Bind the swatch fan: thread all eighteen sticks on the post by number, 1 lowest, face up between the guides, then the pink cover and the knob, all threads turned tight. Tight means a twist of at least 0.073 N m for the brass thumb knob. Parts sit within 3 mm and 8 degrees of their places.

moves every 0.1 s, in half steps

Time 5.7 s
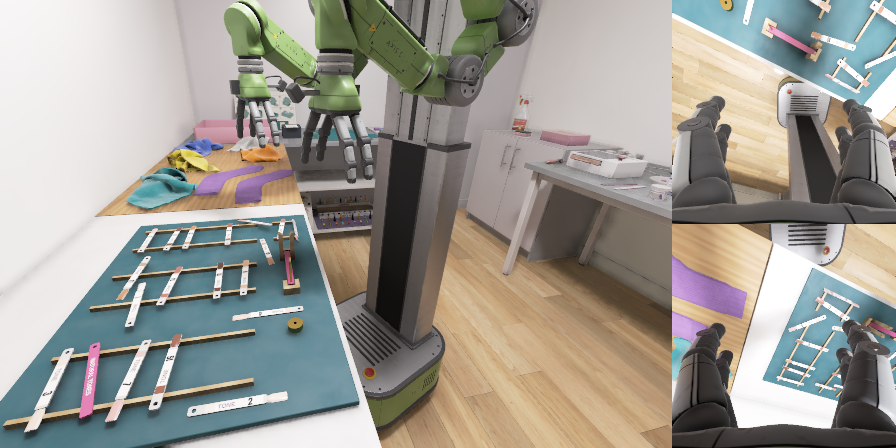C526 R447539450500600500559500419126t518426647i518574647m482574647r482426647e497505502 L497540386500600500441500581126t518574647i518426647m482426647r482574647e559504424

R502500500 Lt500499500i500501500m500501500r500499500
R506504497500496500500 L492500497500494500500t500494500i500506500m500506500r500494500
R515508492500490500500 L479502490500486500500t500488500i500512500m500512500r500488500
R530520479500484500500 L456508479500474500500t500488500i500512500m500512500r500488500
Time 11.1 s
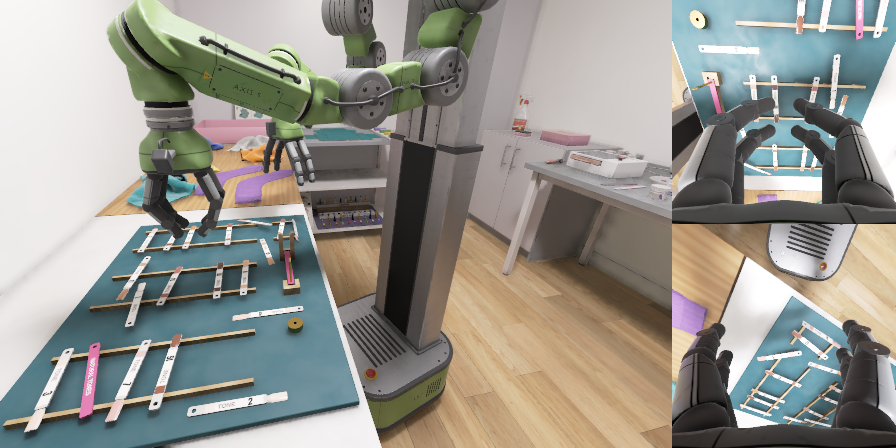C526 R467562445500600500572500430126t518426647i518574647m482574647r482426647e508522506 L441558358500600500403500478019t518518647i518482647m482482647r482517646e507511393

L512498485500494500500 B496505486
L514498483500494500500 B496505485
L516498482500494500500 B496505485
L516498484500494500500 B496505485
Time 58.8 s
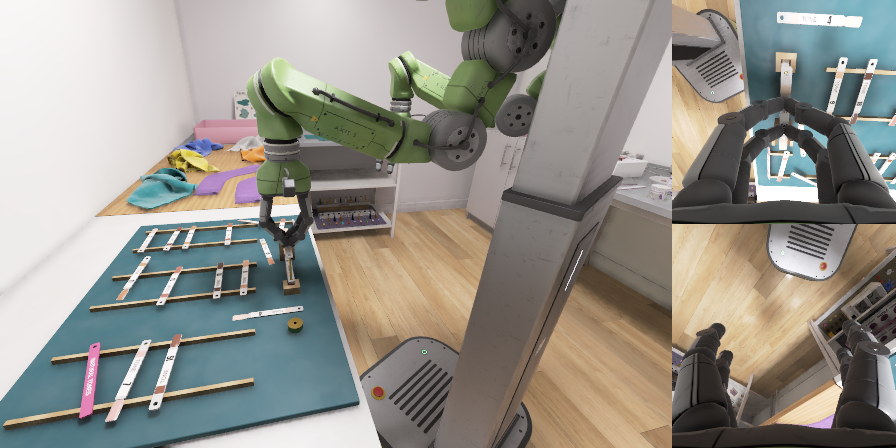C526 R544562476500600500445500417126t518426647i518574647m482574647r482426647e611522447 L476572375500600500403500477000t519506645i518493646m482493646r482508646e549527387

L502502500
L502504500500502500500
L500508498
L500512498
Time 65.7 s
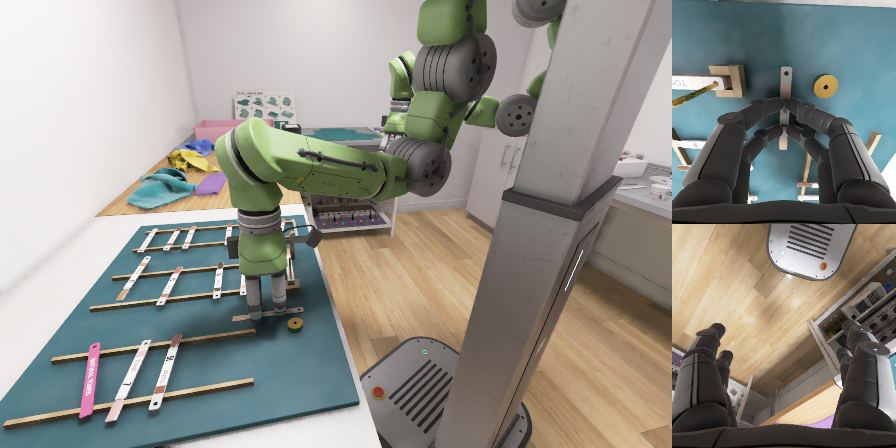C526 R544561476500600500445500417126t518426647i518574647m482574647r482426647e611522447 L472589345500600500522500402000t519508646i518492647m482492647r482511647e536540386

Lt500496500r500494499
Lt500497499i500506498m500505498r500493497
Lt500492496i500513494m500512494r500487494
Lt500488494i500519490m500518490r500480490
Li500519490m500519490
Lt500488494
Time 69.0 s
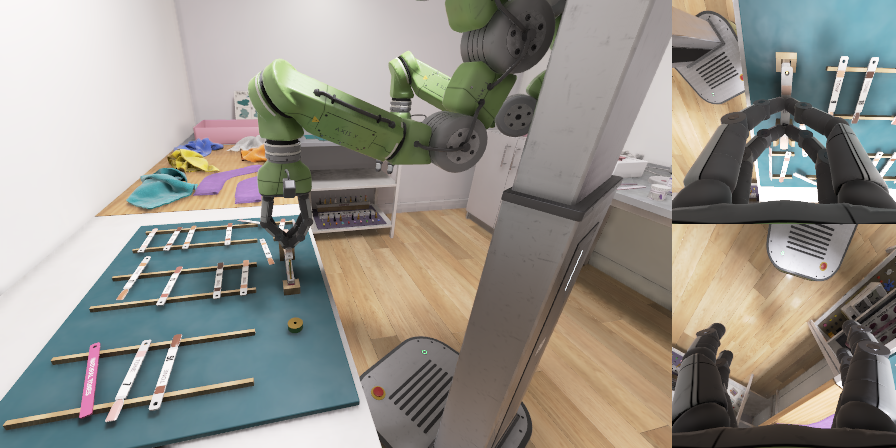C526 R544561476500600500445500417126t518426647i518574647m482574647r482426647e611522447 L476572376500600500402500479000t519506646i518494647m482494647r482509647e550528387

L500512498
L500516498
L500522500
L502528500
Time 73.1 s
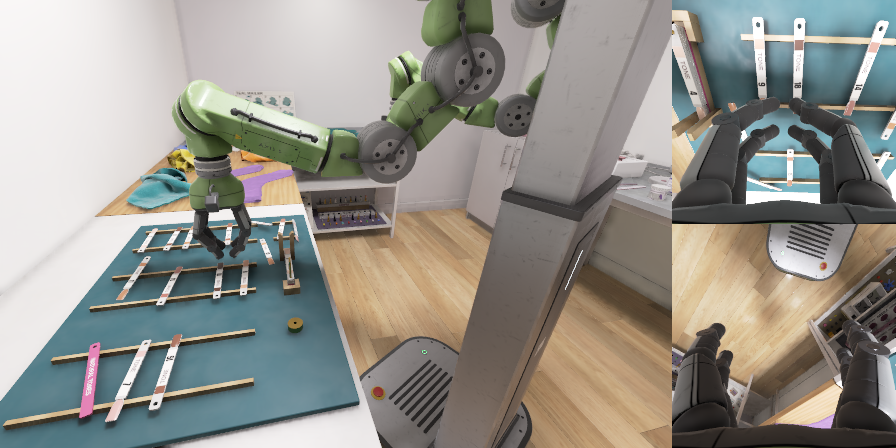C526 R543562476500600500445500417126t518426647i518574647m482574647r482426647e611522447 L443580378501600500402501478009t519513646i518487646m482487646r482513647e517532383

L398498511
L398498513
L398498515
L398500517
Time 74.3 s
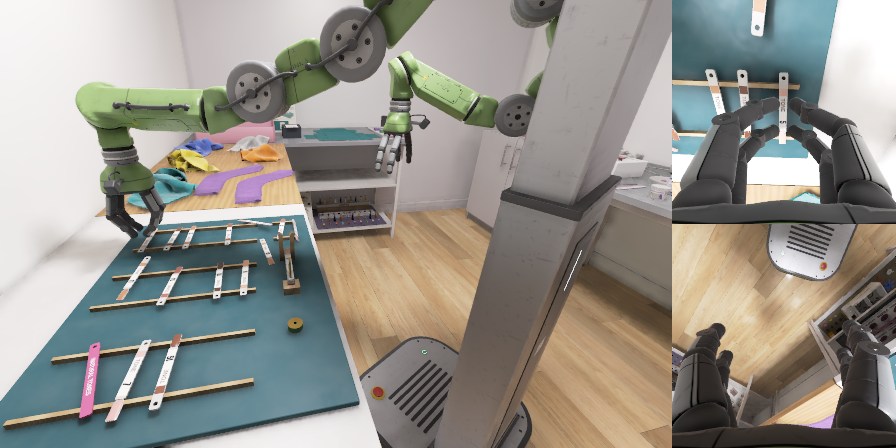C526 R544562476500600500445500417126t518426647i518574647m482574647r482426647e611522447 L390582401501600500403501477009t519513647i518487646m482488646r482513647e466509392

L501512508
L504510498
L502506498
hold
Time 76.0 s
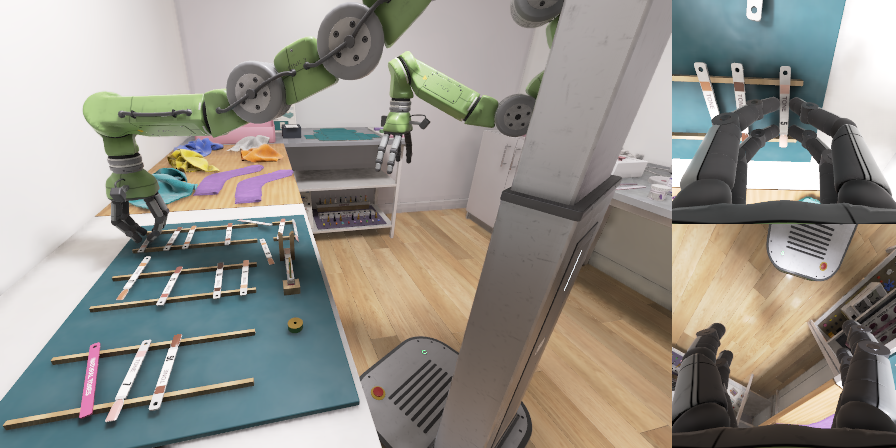C526 R543562476500600500445500417126t518426647i518574647m482574647r482426647e611522447 L390587402500600500403500477009t519513647i518487646m482488646r482513647e466510393

L504510498
hold
hold
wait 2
Lt500495500i500504500m500505500r500495500
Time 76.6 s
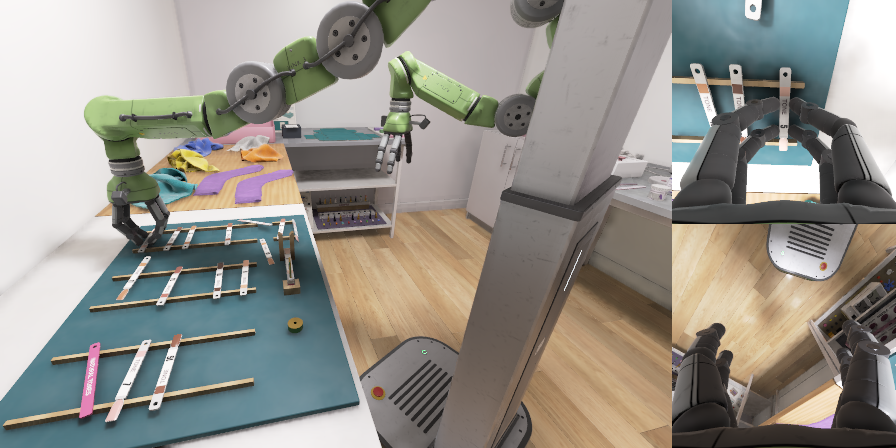C526 R544562476500600500445500417126t518426647i518574647m482574647r482426647e611522447 L391588402500600500403500477009t519513647i518487646m482488646r482513647e466510393

hold
Lt500495500i500504500m500505500r500495500
Lt500499499i500501499m500501499r500498499
Lt500495497i500508496m500508496r500492496
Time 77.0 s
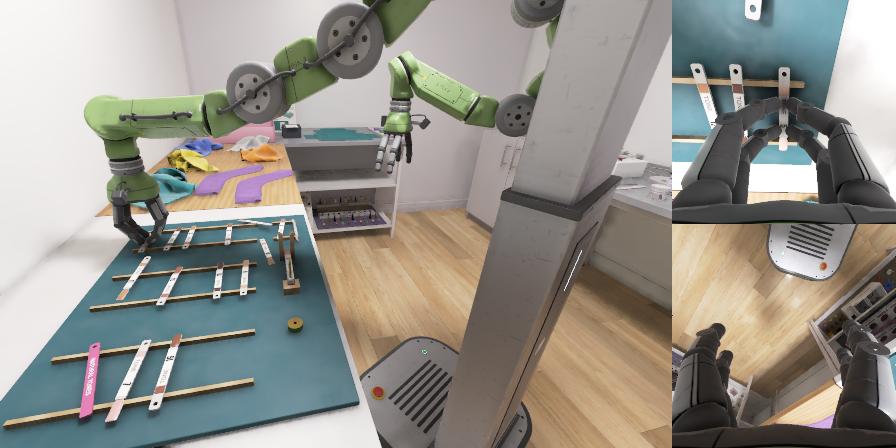C526 R544562476500600500445500417126t518426647i518574647m482574647r482426647e611522447 L390588402500600500403500477003t519509647i518490646m482490647r482510647e466510393

Lt500495497i500508496m500509495r500491495
Lt500495498i500508497r500491496
Lt500496498i500507497m500509496r500491496
Lt500495498i500509497m500510496r500489496
Lt500494498i500510496m500511495r500488495
Lt500494497i500511495m500513494r500487494
L504492498t500493496i500512494m500514493r500486493
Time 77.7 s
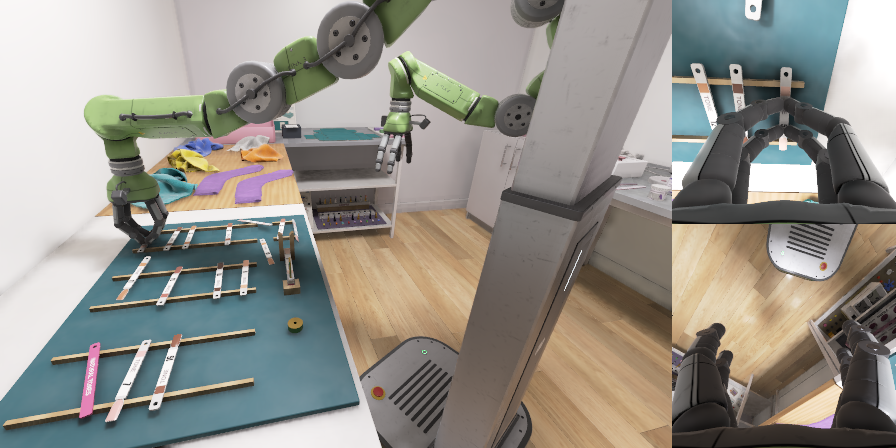C526 R544562476500600500445500417126t518426647i518574647m482574647r482426647e611522447 L390588402500600500403500477000t519506645i518493645m482492646r482508646e466510393

L505478494t500492496i500514494m500515493r500484493
L509464473t500491496i500515493m500516492r500483492
L518456440
L538458424
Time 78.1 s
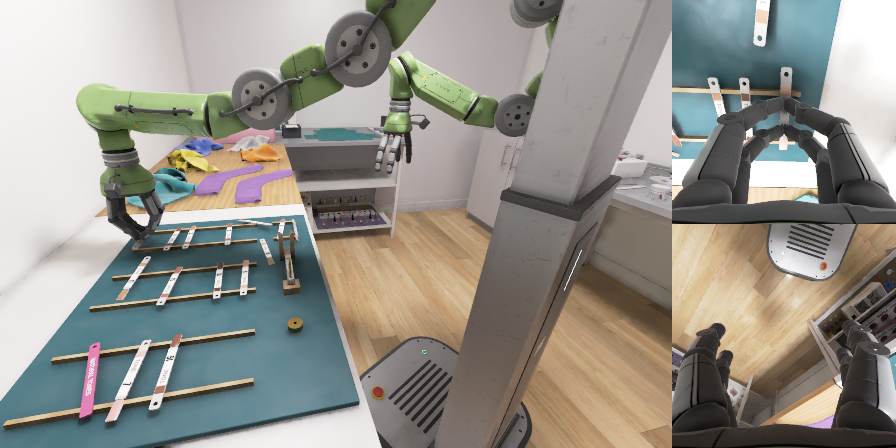C526 R543562476500600500445500417126t518426647i518574647m482574647r482426647e611522447 L392581396500600500403500477000t519506645i518493645m482493646r482508646e469513389

L562464428
L582472442498500498500
L595480460
L603484473
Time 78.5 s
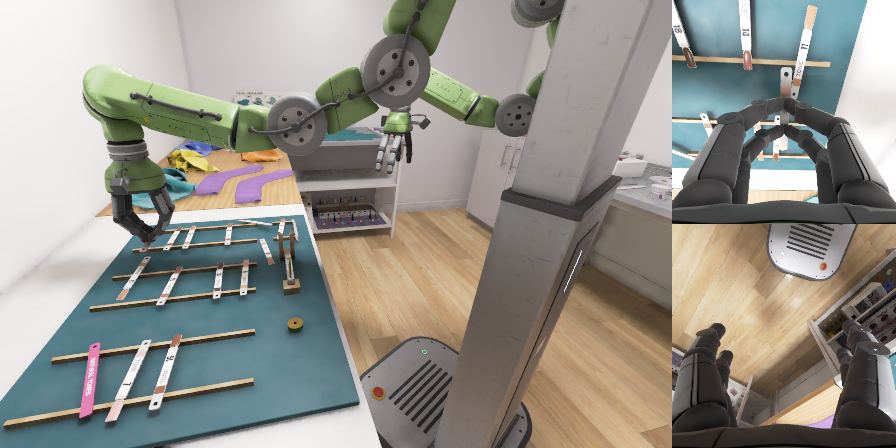C526 R544561476500600500445500417126t518426647i518574647m482574647r482426647e611522447 L408575383499600500403499477000t519506645i518493645m482493646r482508646e485522384

L607486477
L607486481
L608488483
L608488485
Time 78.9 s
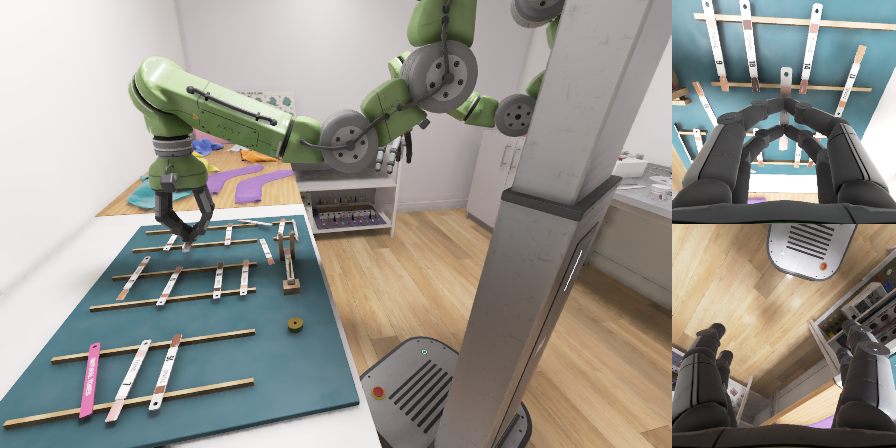C526 R544562476500600500445500417126t518426647i518574647m482574647r482426647e611522447 L431572379499600500403499477000t519506645i518493645m482493646r482508646e506528383

L608490487
L610490489
L610490489
L608492491
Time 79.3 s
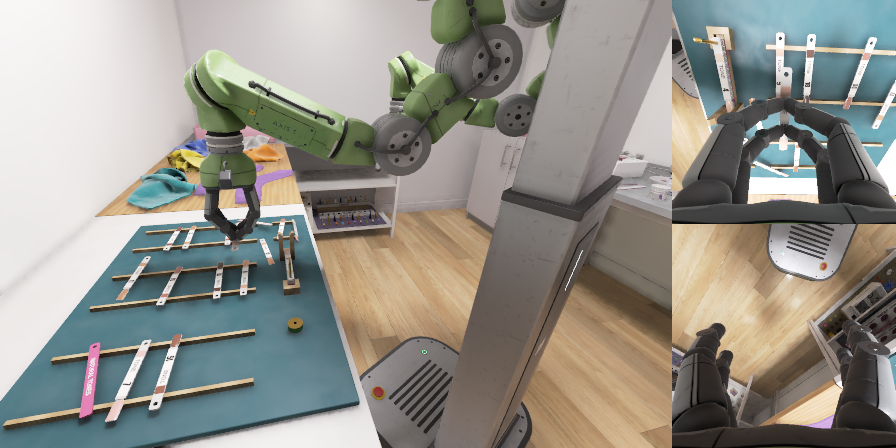C526 R544562476500600500445500417126t518426647i518574647m482574647r482426647e611522447 L454569377499600500403499477000t519506645i518493645m482493646r482508646e528529384

L606494491
L593498492
L571506495
L544512499
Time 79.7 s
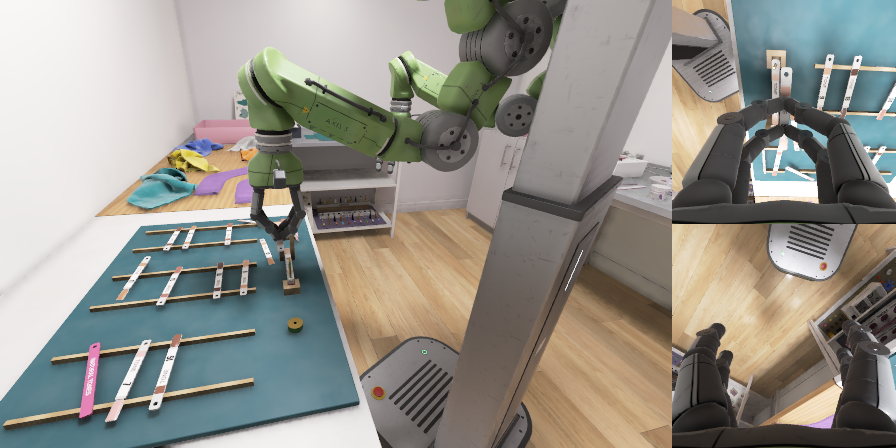C526 R544561476500600500445500417126t518426647i518574647m482574647r482426647e611522447 L474569375499600500403499477000t519506645i518493645m482493646r482508646e547528387

L518512498
L504510498
L500508498
L502506500
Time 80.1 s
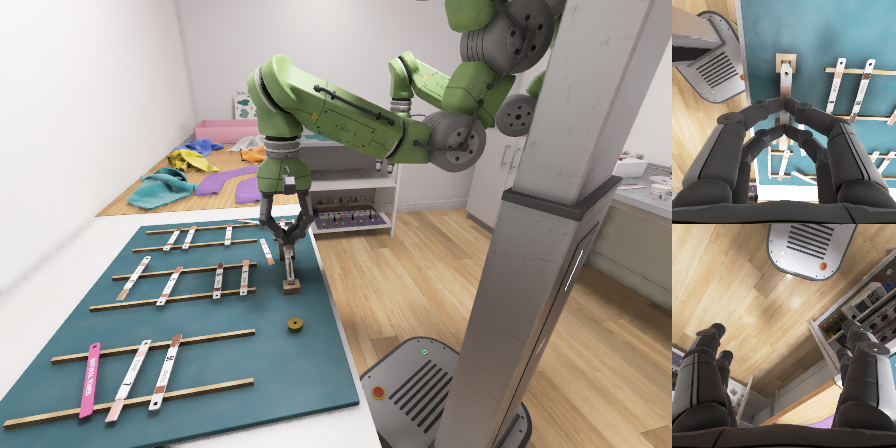C526 R544562476500600500445500417126t518426647i518574647m482574647r482426647e611522447 L476571375500600500403500477000t519506645i518493645m482493646r482508646e549528387

L502504500
hold
hold
hold
L500500500
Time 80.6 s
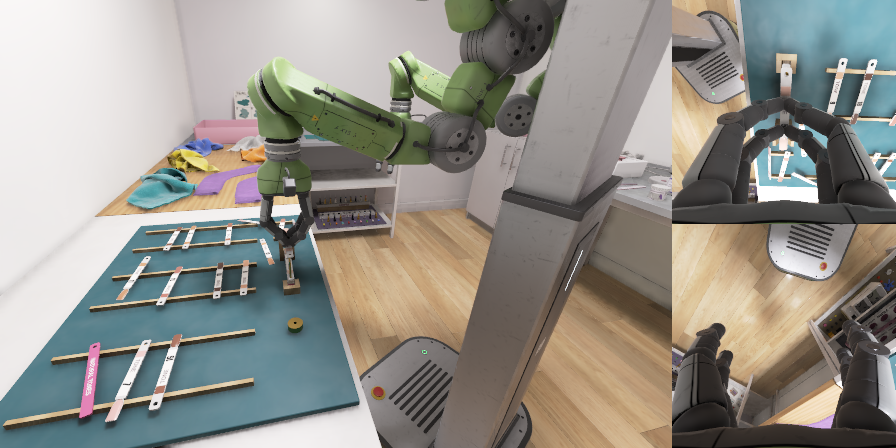C526 R544562476500600500445500417126t518426647i518574647m482574647r482426647e611522447 L476572375500600500403500477000t519506645i518493645m482493646r482508646e549528387

L500502500500502500500
hold
L500504500
L500510500
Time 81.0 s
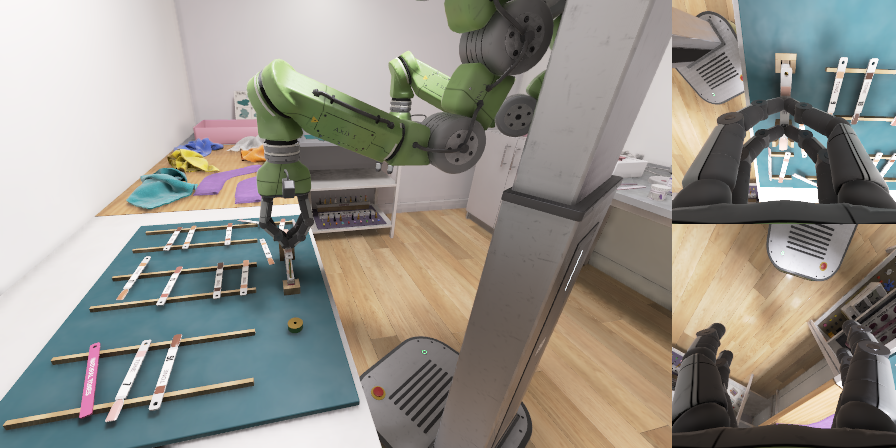C526 R544561476500600500445500417126t518426647i518574647m482574647r482426647e611522447 L476573375501600500402500478000t519506645i518493645m482493646r482508646e549529387

L502518500
L502530500
L500538498
L500540498
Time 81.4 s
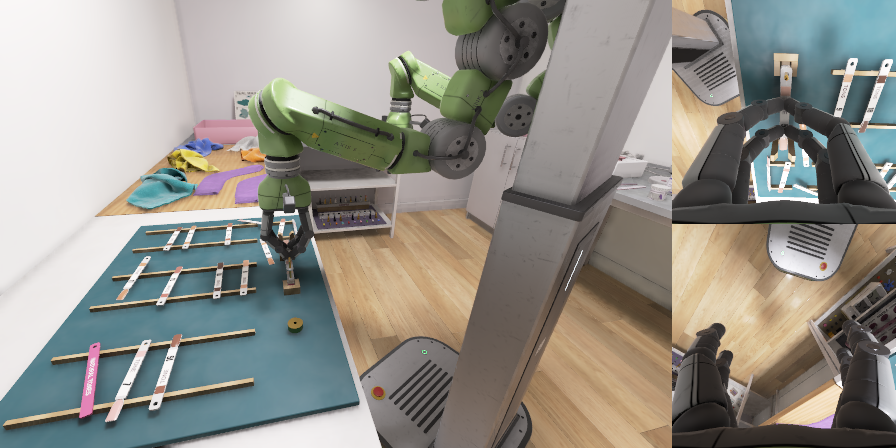C526 R544561476500600500445500417126t518426647i518574647m482574647r482426647e611522447 L476580375501600500402501478000t519506645i518493645m482493646r482508646e550531387

L502530500
L502518500
hold
hold
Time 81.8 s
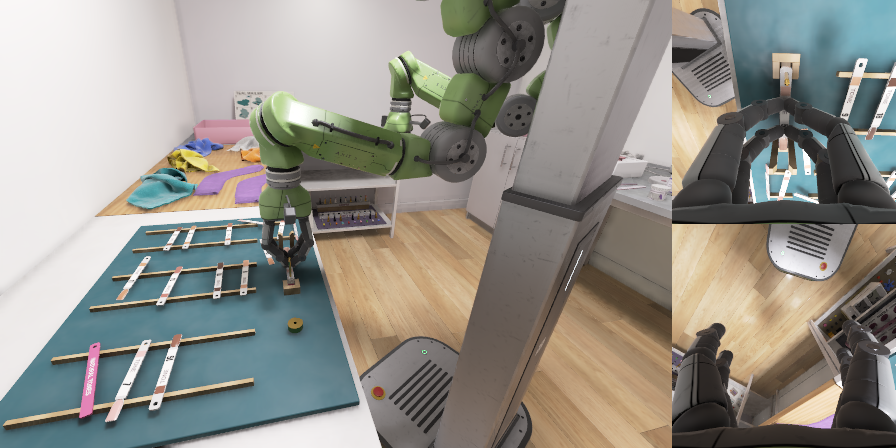C526 R544562476500600500445500417126t518426647i518574647m482574647r482426647e611522447 L476583375501600500402501478000t519506645i518493645m482493646r482508646e550533387

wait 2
L500500500
Lt500492496i500513494m500514493r500485492
L502502500t500498498i500505497m500506497r500493496
Lt500505500i500496500m500497500r500502499
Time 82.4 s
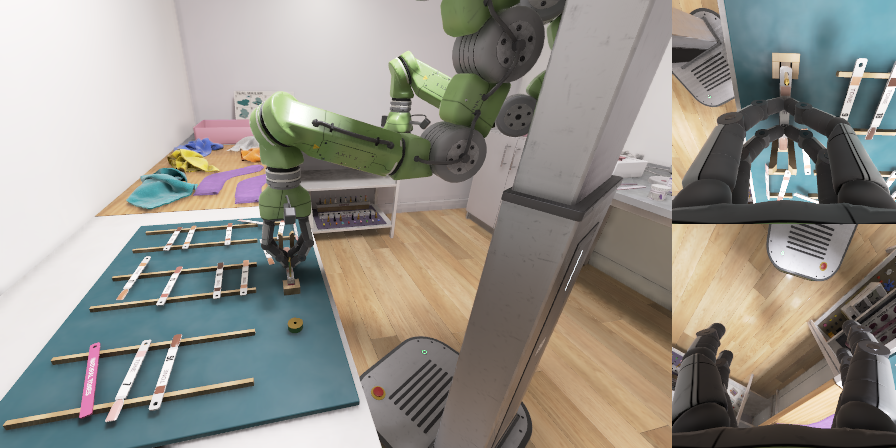C526 R544562476500600500445500417126t518426647i518574647m482574647r482426647e611522447 L476583375500600500402500478000t519506645i518493645m482493646r482508646e551533387

Lt500508501i500493501m500493501r500506500
L500492500m500492502r500506501
L500476500m500494501
L500466498i500498501m500498501r500502501
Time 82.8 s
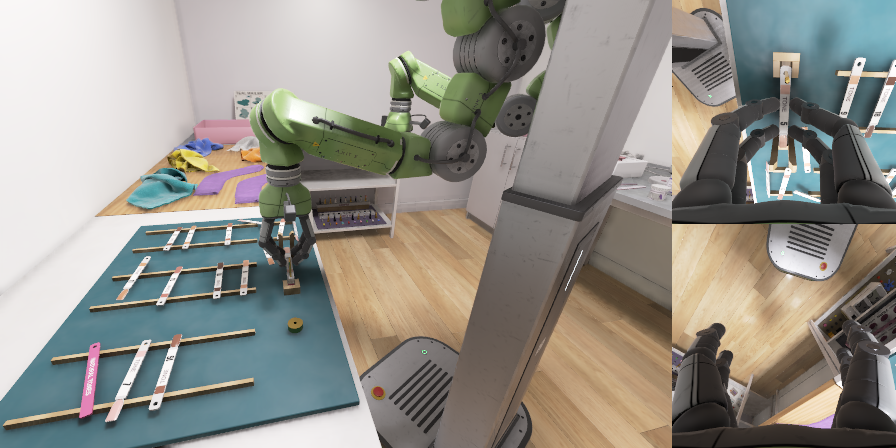C526 R544562476500600500445500417126t518426647i518574647m482574647r482426647e611522447 L476581375500600500402500478010t519513646i518487646m482486647r482513646e550532387

L502464498
L502472500
hold
Lm500500499
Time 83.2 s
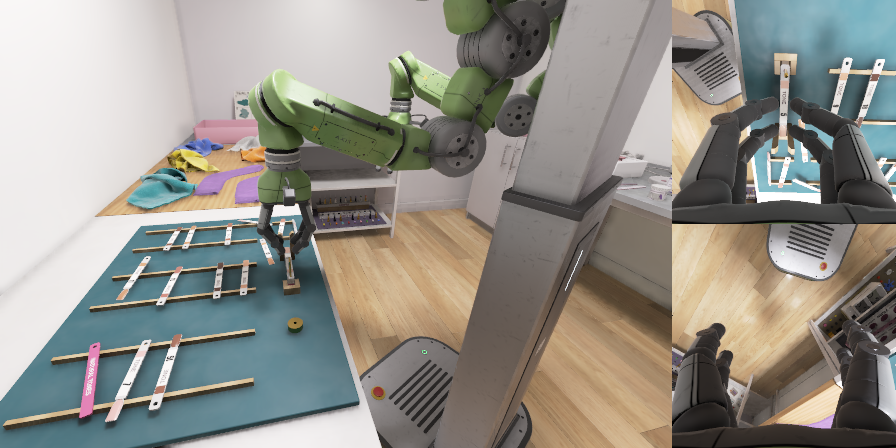C526 R544562476500600500445500417126t518426647i518574647m482574647r482426647e611522447 L476576375500600500402500478011t519514646i518486647m482486647r482514647e550530387

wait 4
L500500500
hold
hold
hold
L498486500t500499500i500503499m500502500r500497499
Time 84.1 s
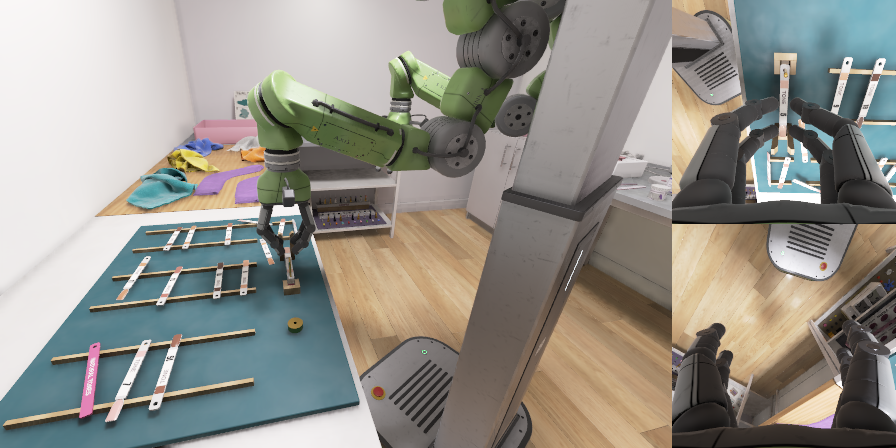C526 R544562476500600500445500417126t518426647i518574647m482574647r482426647e611522447 L476576375501600500402500478011t519514646i518486647m482486646r482514647e549530387

L492474503t500495498i500509497m500507497r500491497
L464474514500496502500t500499500i500503499m500502500r500497499
L433482525498490502500t500495498i500507497m500507497r500492497
L414494533496482502500t500502502i500496502m500497502r500504502
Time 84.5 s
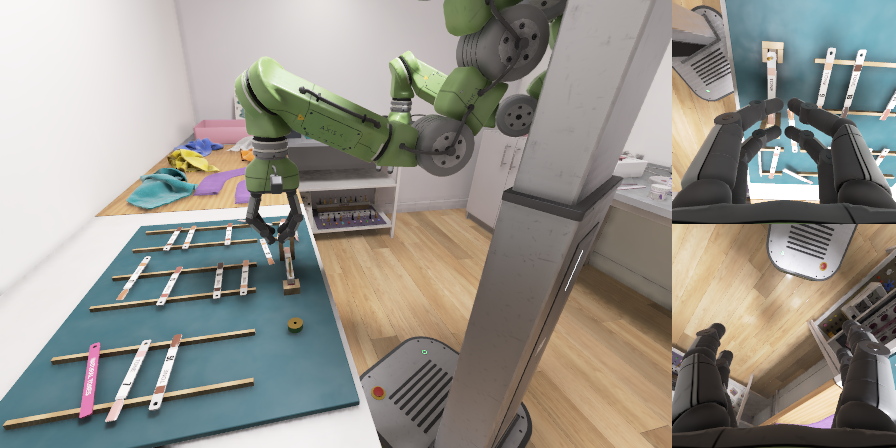C526 R544561476500600500445500417126t518426647i518574647m482574647r482426647e611522447 L468571378500600499403500474003t519511646i518491645m482490645r482509645e541530385

Re500502500 L407504539496472504500t500502501e416506495
L409510545493466505500
L414510549493464505500
L422512558493464505500r500501500
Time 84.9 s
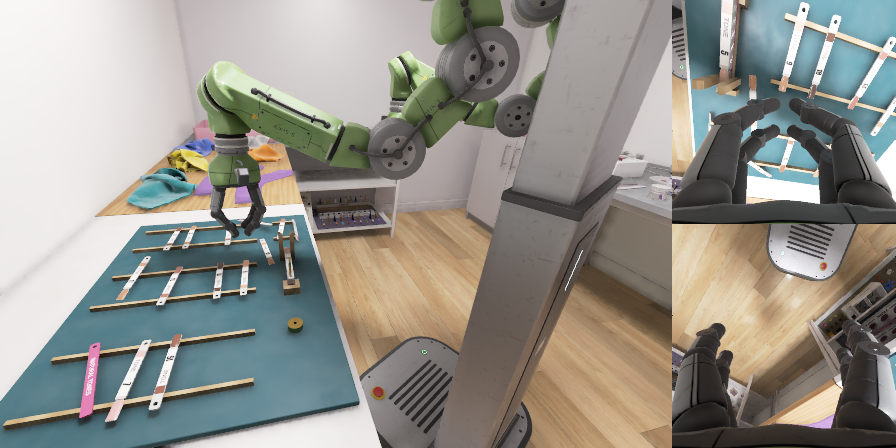C526 R544562476500600500445500417126t518426647i518574647m482574647r482426647e611523447 L448573387499600494412496453009t519513647i518488647m482488647r482512647e522531385

L430514569494464503500
L447516581494462503500
L469518589494462503500
L496518594492464503500
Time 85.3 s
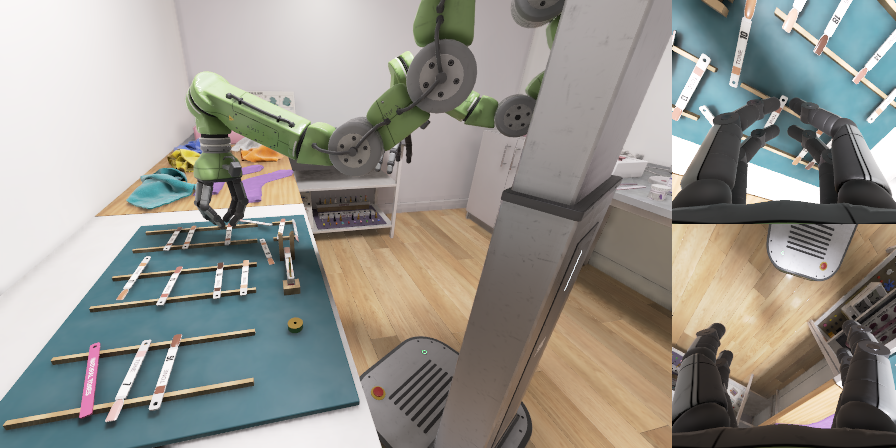C526 R543562476500600500445500417126t518426647i518574647m482574647r482426647e611523447 L436577404500599488428492431009t519513647i518488647m482487647r482512647e508532392

L520516595492464501500
L539514589496468502500
L546514579496474502500
L540516558498484500500
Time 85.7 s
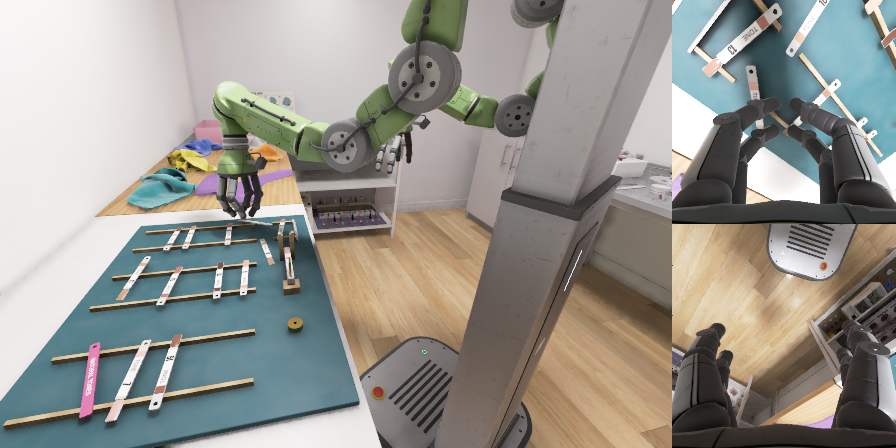C526 R544562476500600500445500417126t518426647i518574647m482574647r482426647e611523447 L442581424503598482447486416009t519513647i518488647m482487647r482512647e507532399

L530518541500492500500
L516518520
L505512507
L500508498
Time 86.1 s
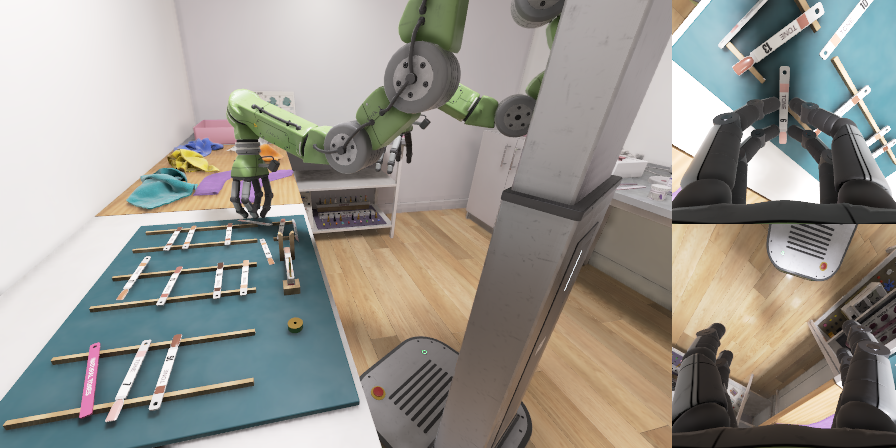C526 R544562476500600500445500417126t518426647i518574647m482574647r482426647e611523447 L446584429504598482450486415009t519513647i518488647m482487647r482512647e508534400

L500506498
hold
hold
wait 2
L502504498
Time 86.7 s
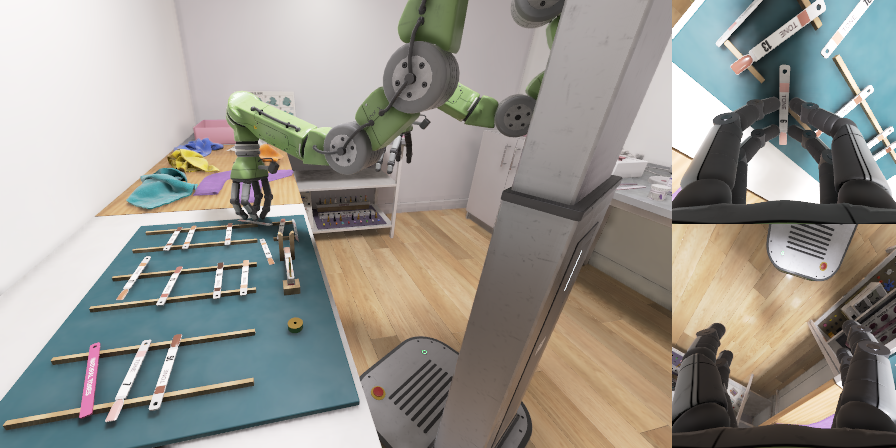C526 R544562476500600500445500417126t518426647i518574647m482574647r482426647e611523447 L445585429504598482450486415009t519513647i518488647m482487647r482512647e508534400

L502510496
L500512496
L500512498
hold
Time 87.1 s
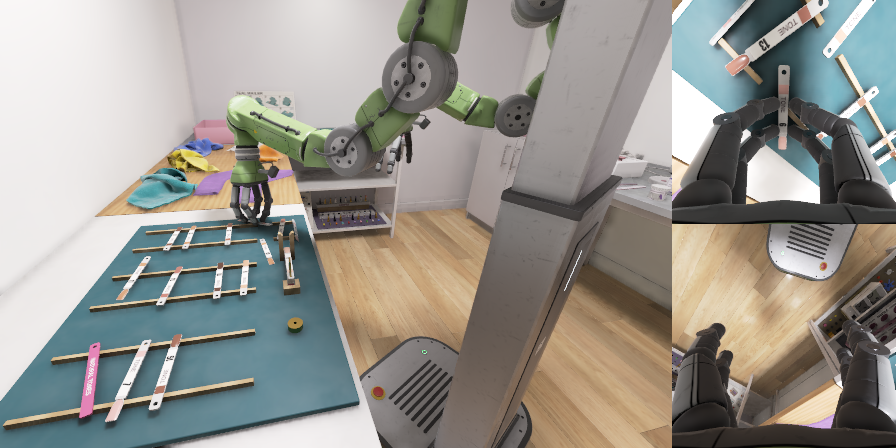C526 R544562476500600500445500417126t518426647i518574647m482574647r482426647e611523447 L445588429504598482450486415009t519513647i518488647m482487647r482512647e508535400

hold
hold
hold
hold
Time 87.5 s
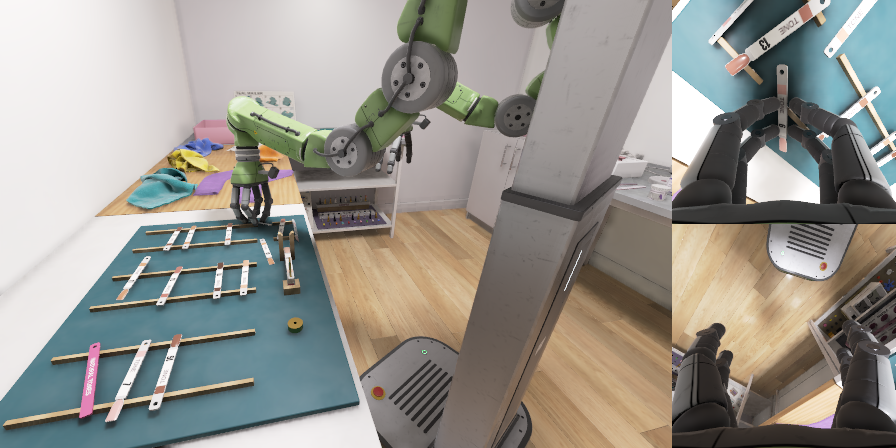C526 R544562476500600500445500417126t518426647i518574647m482574647r482426647e611523447 L445588429504598482450486415009t519513647i518488647m482487647r482512647e508535400

L502498498
hold
hold
hold
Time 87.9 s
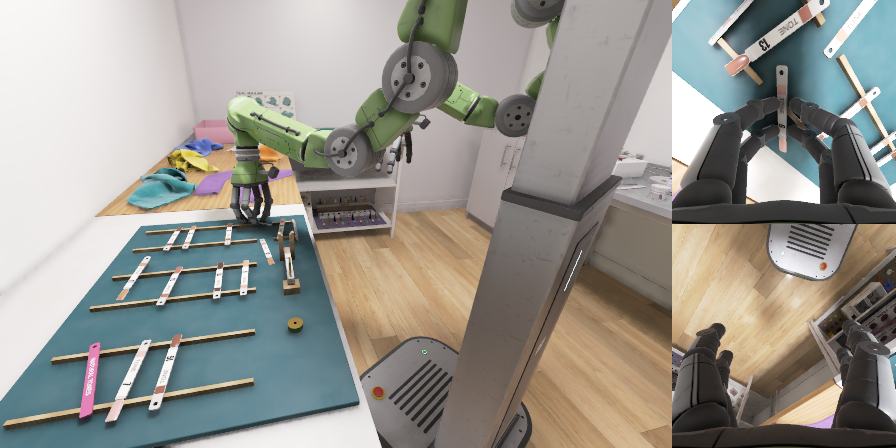C526 R544562476500600500445500417126t518426647i518574647m482574647r482426647e611523447 L445588429504598482450486415009t519513647i518488647m482487647r482512647e508535400

Lt500495500i500506500m500505500r500495500
hold
Lt500495500m500505500r500495500
Lt500495500i500501499m500501499r500499499
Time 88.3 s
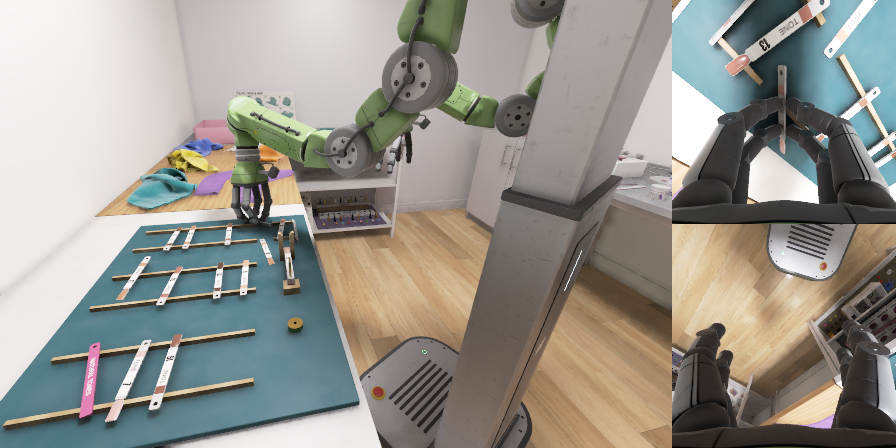C526 R544562476500600500445500417126t518426647i518574647m482574647r482426647e611523447 L445588429504598482450486415002t519509647i518491648m482490647r482509647e508535400

Lt500498499i500505498m500505498r500496498
Lt500494497i500513494m500512495r500489495
Lt500491494i500520490m500518491r500483492
Lt500489495i500521490m500518491r500482492
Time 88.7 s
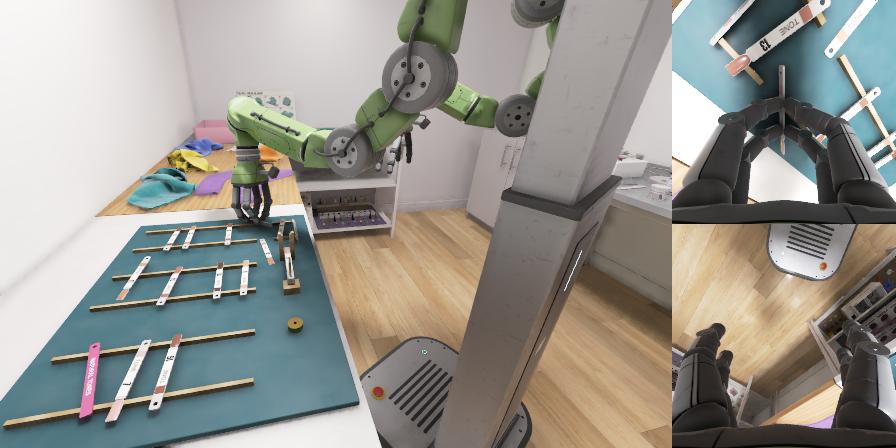C526 R544562476500600500445500417126t518426647i518574647m482574647r482426647e611523447 L446588429504598482450486415000t519506646i518492647m482492646r482507646e508535400

L502498498t500490495i500520490m500518491r500484492
L502496498
L500492498
L500486498502502498500
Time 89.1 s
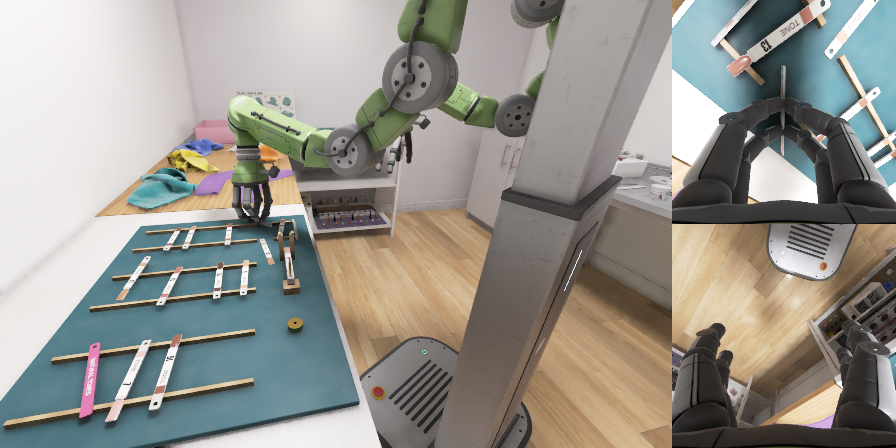C526 R544562476500600500445500417126t518426647i518574647m482574647r482426647e611523447 L446588429504598482450486415000t519506645i518493647m482493646r482506646e508535400

L502484498504508498500
L502484496508516497500
L501486490511524495500
L498488484513528493500
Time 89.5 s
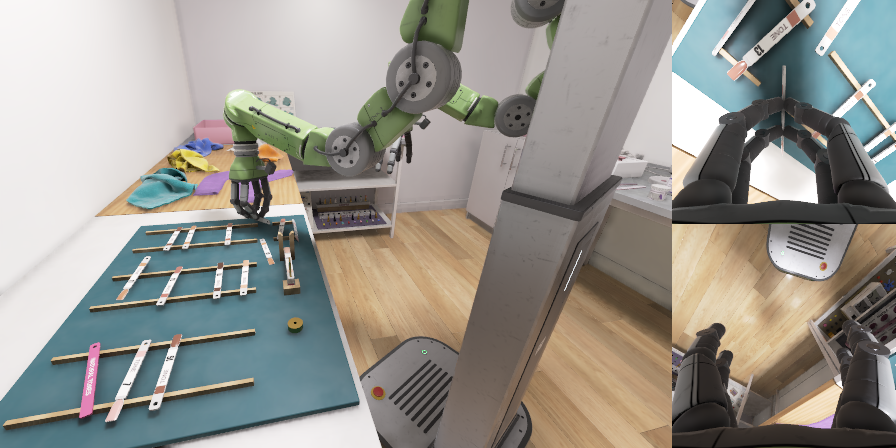C526 R544562476500600500445500417126t518426647i518574647m482574647r482426647e611523447 L445584428504599487440492420000t519506645i518493647m482493646r482506645e509534399

L499494476515530492500
L497498474515532490500
L495500473515532490500
L495498473513532489500
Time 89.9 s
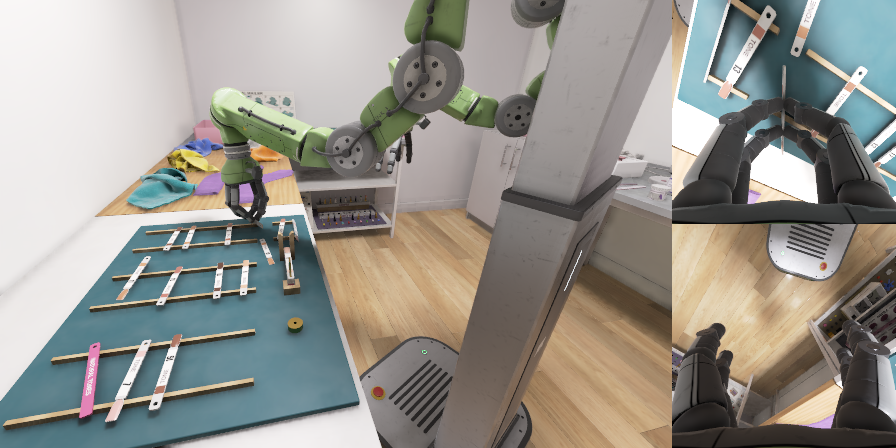C526 R544562476500600500445500417126t518426647i518574647m482574647r482426647e611523447 L445584423510599497423506437000t519506645i518493647m482493646r482506645e508534395

L495498473511532487500
L495498473511532487500
L495498473511532487500
L497500476509532487500
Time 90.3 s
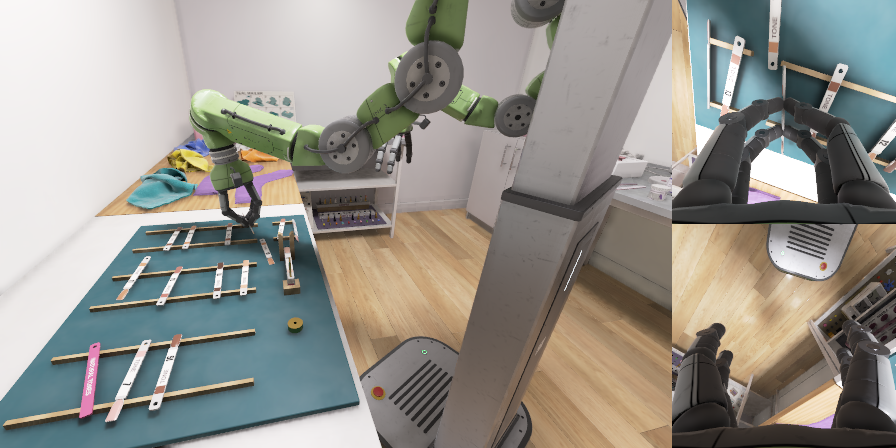C526 R544562476500600500445500417126t518426647i518574647m482574647r482426647e611523447 L443584418520598503411519458000t519506645i518493647m482493646r482506645e504531394

L496502479508532485500
L497506486507528487500
L499508492505522490500r500486493
L500506498503516494500
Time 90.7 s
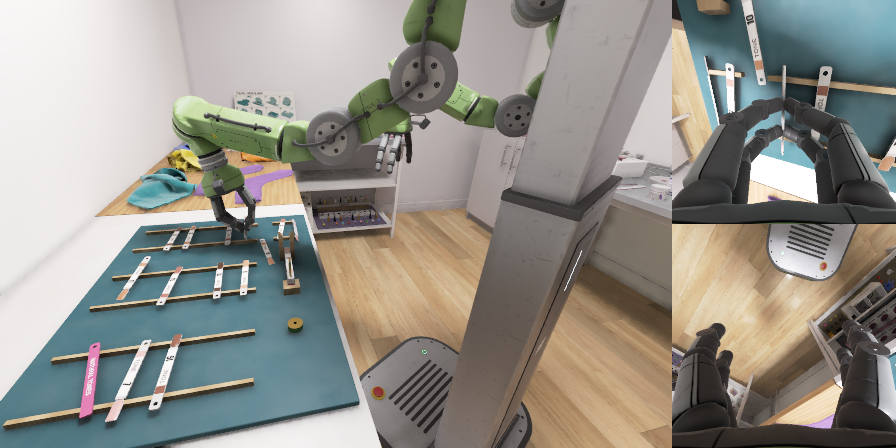C526 R544562476500600500445500417126t518426647i518574647m482574647r482426647e611523447 L443585414530595503407530478000t519506645i518493647m482493646r482506645e499527394

L502506500
L504506500
L502504498500500500500
L502502498
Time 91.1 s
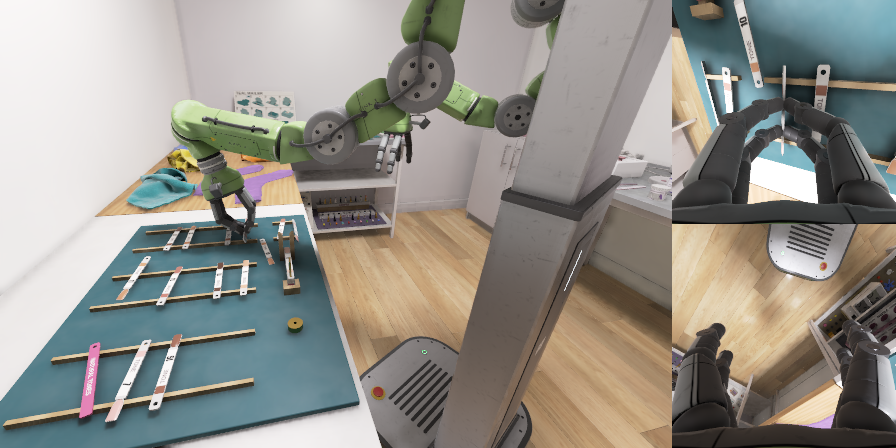C526 R544562476500600500445500417126t518426647i518574647m482574647r482426647e611523447 L443587414531595502407531482000t519506645i518493647m482493646r482506645e498527394

hold
hold
L502500500500500496500
L500502500499500492500
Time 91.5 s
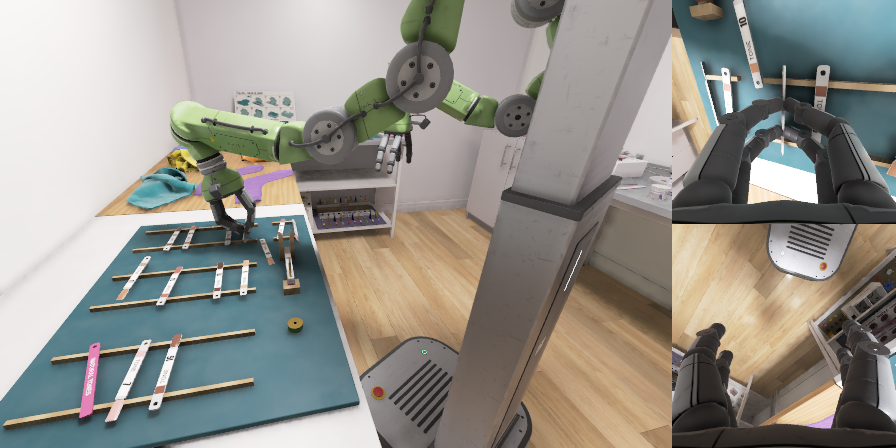C526 R544562476500600500445500417126t518426647i518574647m482574647r482426647e611523447 L443587414533594502407533482000t519506645i518493647m482493646r482506645e497527394

L500502500497500492500
L500502500499500492500
hold
L502500500500500498500
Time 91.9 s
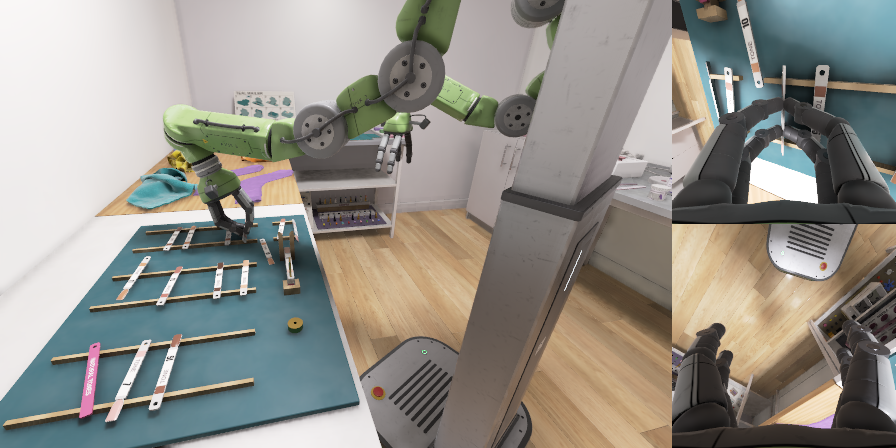C526 R544562476500600500445500417126t518426647i518574647m482574647r482426647e611523447 L442588414538592501409538481000t519506645i518493647m482493646r482506645e493525395

hold
hold
Lt500493497i500515493m500513494r500490496
Lt500498499i500505498m500505498r500496499
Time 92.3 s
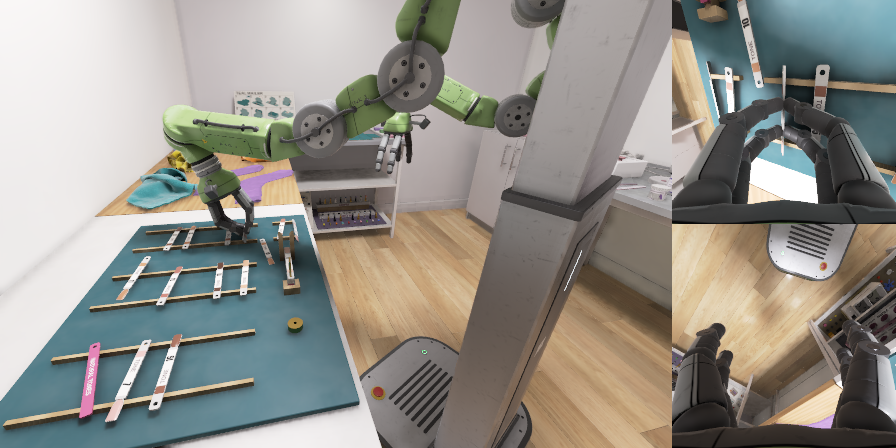C526 R544562476500600500445500417126t518426647i518574647m482574647r482426647e611523447 L442588414538592501409538481000t519506646i518493647m482493646r482506646e493525395

Lt500501500i500499500m500499500r500501500
Lt500501500i500499500m500499500r500501500
Lt500502500i500498500m500498500r500502500
Lt500502500i500498500m500498500r500502500
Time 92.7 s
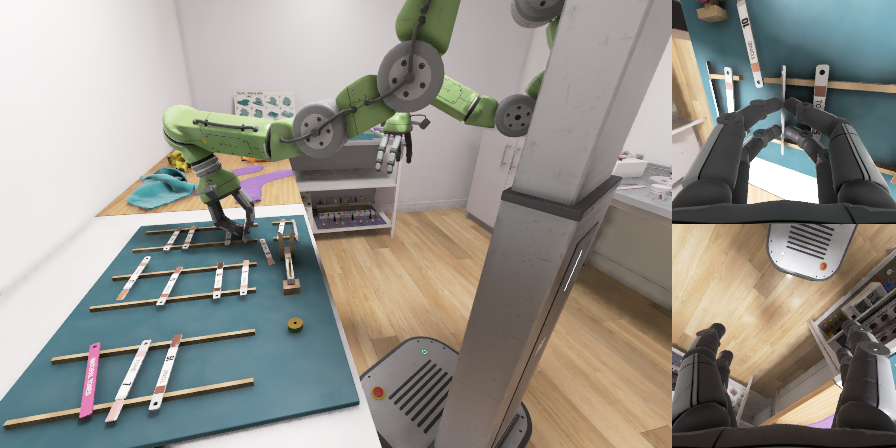C526 R544562476500600500445500417126t518426647i518574647m482574647r482426647e611523447 L442588414538592501409538481001t519508646i518490647m482490646r482508646e493525395

Lt500503500i500497500m500497500r500503500
hold
Lt500502500r500502500
Lr500502500
